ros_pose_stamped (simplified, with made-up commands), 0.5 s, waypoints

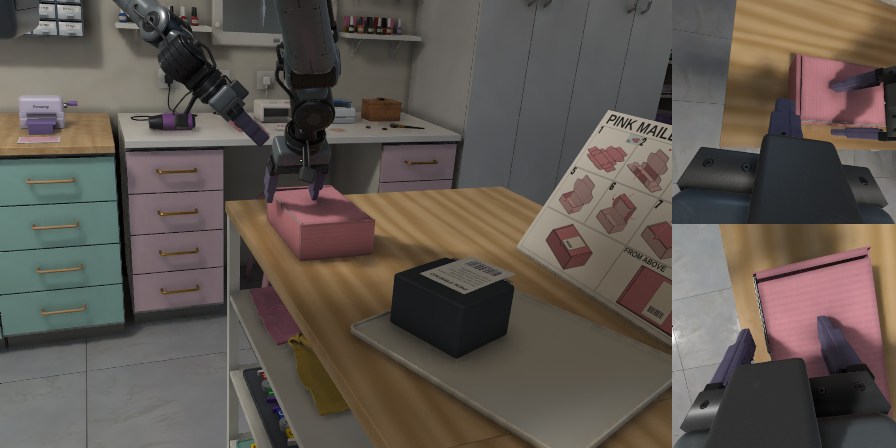R 487 152 942, 0 50 -86, 100 3 1, 76. L 451 275 1019, 71 -10 -70, -5 -99 9, 0. Base. Camera 202 -924 1276, 31 89 -33, 95 -31 6
right_pose: {position: {x: 0.4871, y: 0.1524, z: 0.9424}, orientation: {x: -0.673, y: -0.693, z: -0.185, w: 0.183}}
right_gripper: {position: 0.0757}
left_pose: {position: {x: 0.4515, y: 0.2754, z: 1.0195}, orientation: {x: 0.922, y: -0.006, z: 0.383, w: 0.053}}
left_gripper: {position: 0.0000}
base: {forward: 0.0000, left: 0.0000, turn_left: 0.000}

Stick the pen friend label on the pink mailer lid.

right_pose: {position: {x: 0.5178, y: 0.1324, z: 1.0009}, orientation: {x: -0.720, y: -0.662, z: -0.186, w: 0.097}}
right_gripper: {position: 0.0677}
left_pose: {position: {x: 0.4714, y: 0.2472, z: 1.0262}, orientation: {x: 0.942, y: -0.060, z: 0.319, w: 0.085}}
left_gripper: {position: 0.0001}
base: {forward: 0.0000, left: -0.0002, turn_left: 0.000}
